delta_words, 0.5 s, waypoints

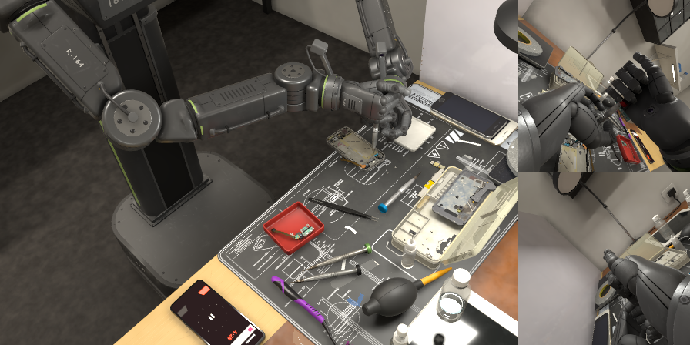R 193 603 699, 94 5 34, 34 0 -94, 0, tips 46 84 65, 19 39 47, 4 38 45, -11 35 39, -24 37 53. L 134 678 671, -72 0 -69, -69 0 72, 12, tips 14 -22 91, 15 -57 92, 5 -36 62, -9 -34 54, -19 -34 48. Base. Camera 763, -8 75 66, 99 11 0

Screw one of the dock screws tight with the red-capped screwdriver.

R left 1 up 3t500500500i501502500m500502500r500501499l500501500 L right 18 up 4 away 14 ccw 13 open 1t500500500i500500500m500500500r500500501l501500501 B500500500
